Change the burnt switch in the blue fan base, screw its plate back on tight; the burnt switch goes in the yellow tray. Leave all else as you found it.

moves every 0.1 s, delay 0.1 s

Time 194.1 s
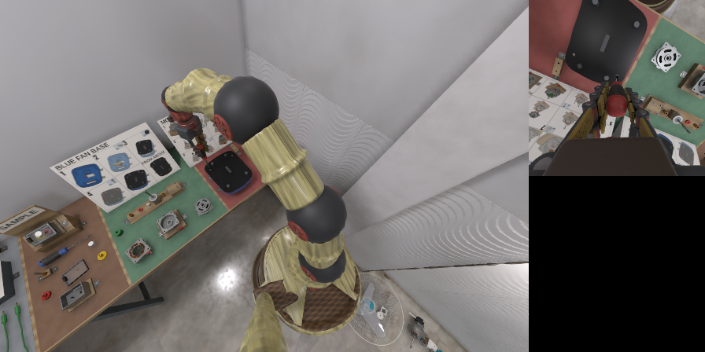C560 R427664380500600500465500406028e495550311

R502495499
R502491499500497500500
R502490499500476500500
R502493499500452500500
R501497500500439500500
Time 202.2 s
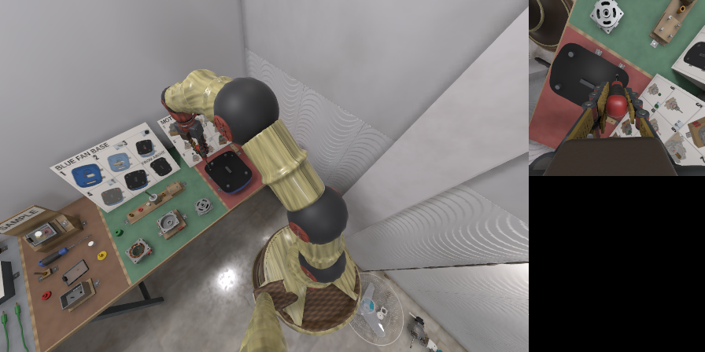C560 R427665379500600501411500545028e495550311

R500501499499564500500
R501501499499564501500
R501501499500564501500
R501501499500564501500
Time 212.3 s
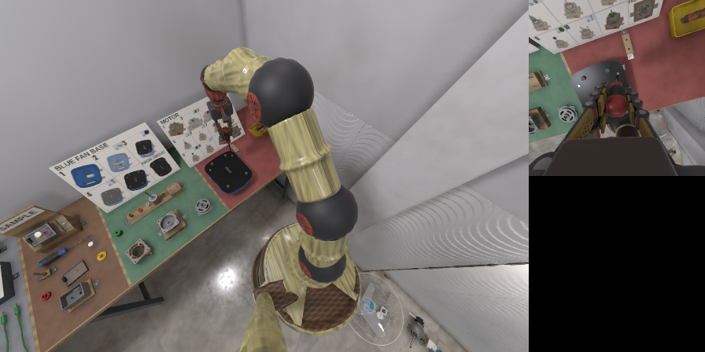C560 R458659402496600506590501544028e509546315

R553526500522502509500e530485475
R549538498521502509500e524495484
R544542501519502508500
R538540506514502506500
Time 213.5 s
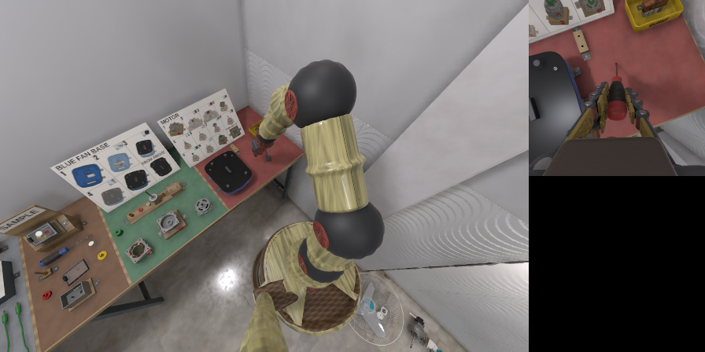C560 R494694400485592537592499539028e524546315

R508529481485500494500
R508530483486500494500
R507531484486500494500
R505530487487500495500
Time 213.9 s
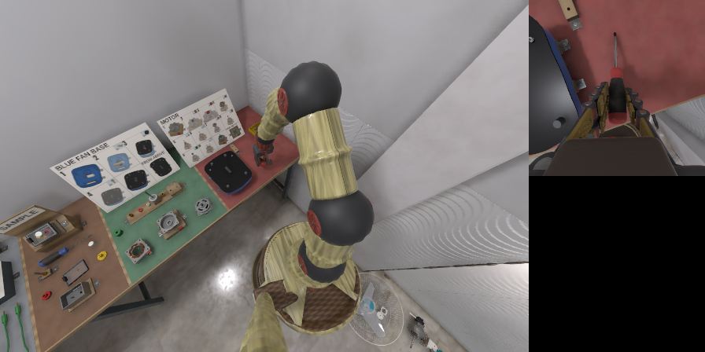C560 R497707392493598517592500539028e521552324

R504531490487500495500
R503526493489500496500
R502520495491500496500
R502511497
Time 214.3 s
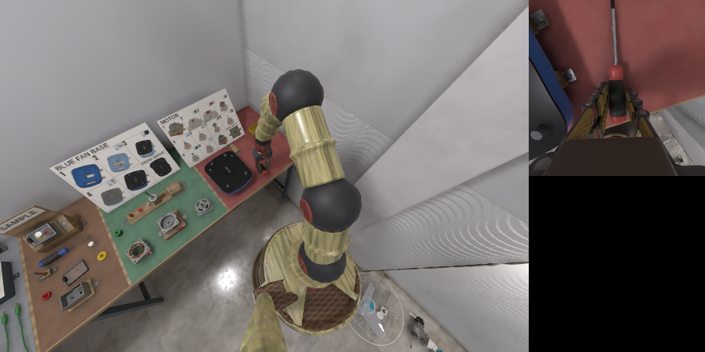C560 R498717389498600504592500538028e518559331

hold
R501502498
R501502498498500500500
hold
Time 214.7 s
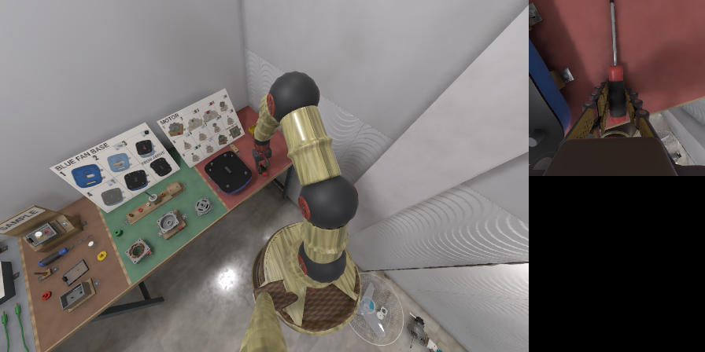C560 R498719389500600502592500538028e517561334

hold
R501502498499499499522
hold
R501502498498500500500
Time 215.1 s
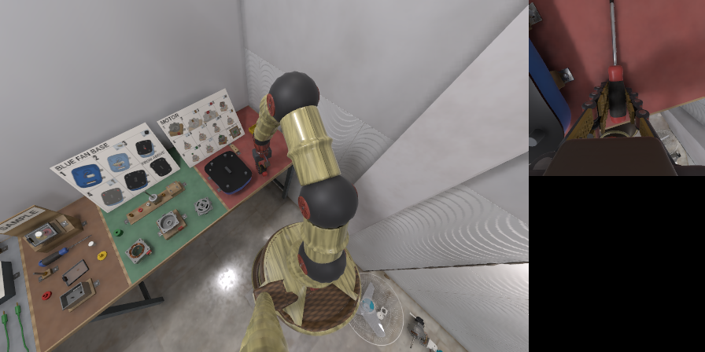C560 R498719389500600502592499539028e517561334

hold
R501501499499500500500
hold
hold
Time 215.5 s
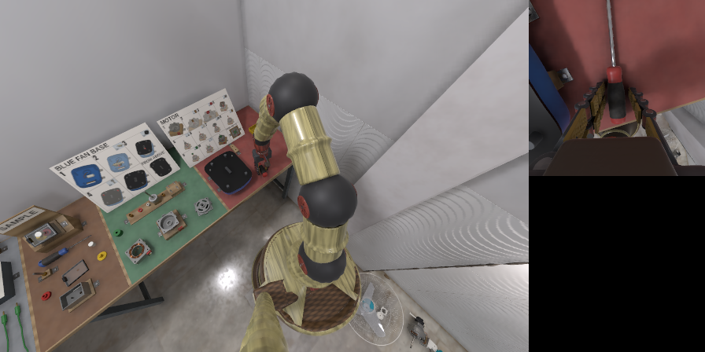C560 R498720388500600500592500539050e517562334

hold
hold
R501494500
R501488499
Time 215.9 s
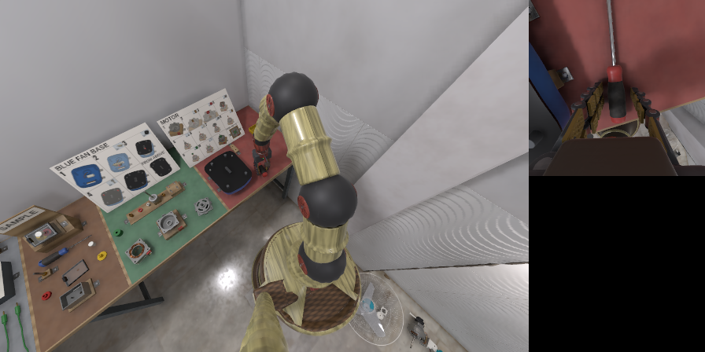C560 R498720389500600500592500539050e517561334

R501479499
R501470499
R502464496
R504461492
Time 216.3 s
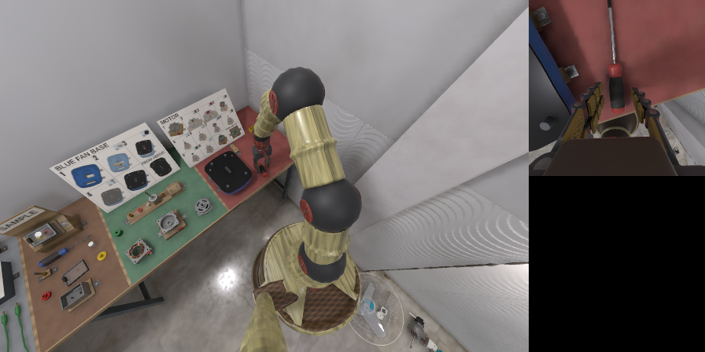C560 R498709388500600500592500539050e519555328

R506461485
R508461479
R509463475
R509465476
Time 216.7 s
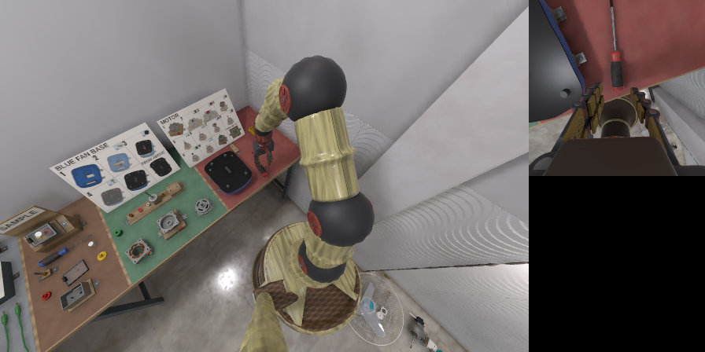C560 R501694381500600501592500539050e523544316

R508471480
R506479486
R503489492
hold
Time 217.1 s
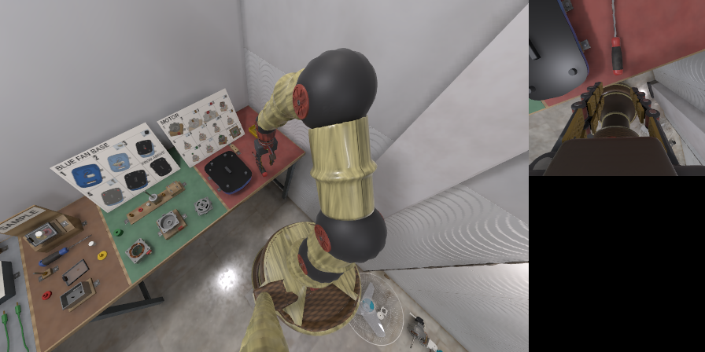C560 R503685375500600501592500539050e526539308

hold
hold
R502498499
hold
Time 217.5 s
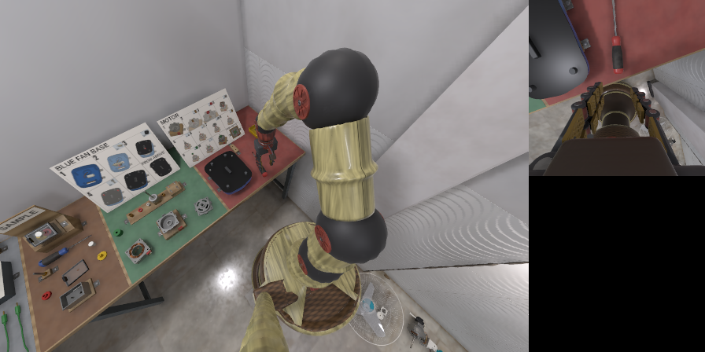C560 R503685375500600500592500539050e526538307

hold
hold
hold
hold
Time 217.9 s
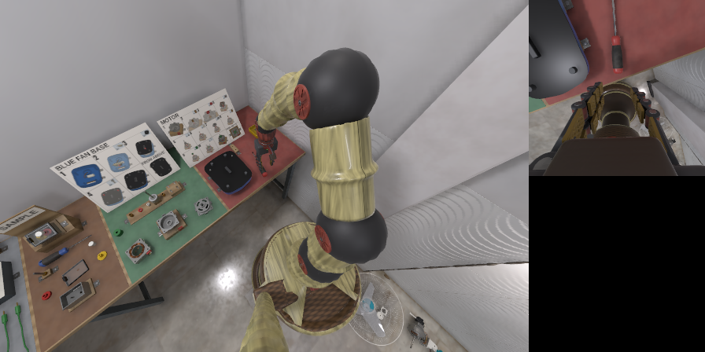C560 R503685375500600500592500539050e526538307

hold
hold
hold
hold
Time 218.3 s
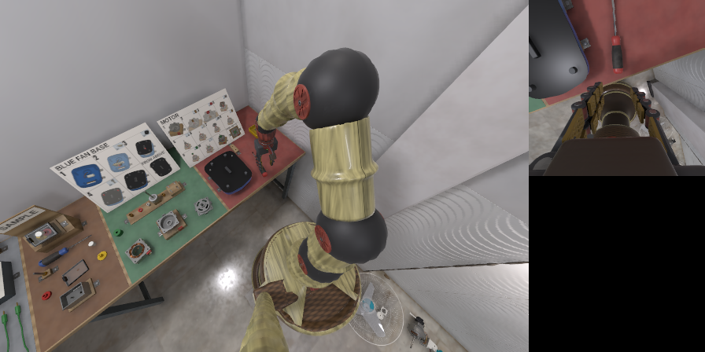C560 R503685375500600500592500539050e526538307

done
